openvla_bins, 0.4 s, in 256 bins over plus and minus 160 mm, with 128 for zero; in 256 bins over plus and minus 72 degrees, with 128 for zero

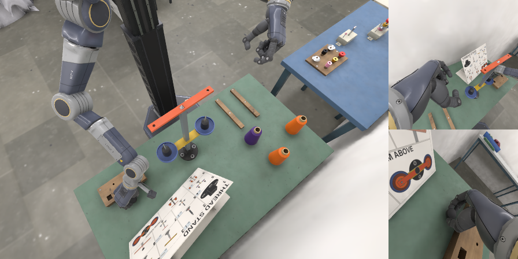R -268 304 829, 2 41 91, -68 67 -29, 22, tips 15 28 124, 25 65 125, 6 65 125, -10 40 59, -21 39 54. L 165 -219 570, -56 53 63, -38 -85 38, 23, tips 17 -20 107, 17 -73 108, 6 -44 74, -10 -40 66, -21 -39 60. Base. Camera 900, -1 -40 -92

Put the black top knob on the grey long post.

129 118 107 128 127 126 22 126 118 134 129 133 130 128 133 131 128 128 128 128 129 127 128 128 128 128 128 128 61 128 128 128 128 128 128 128 128 128 128 128 128 128 128 128 128 128 128
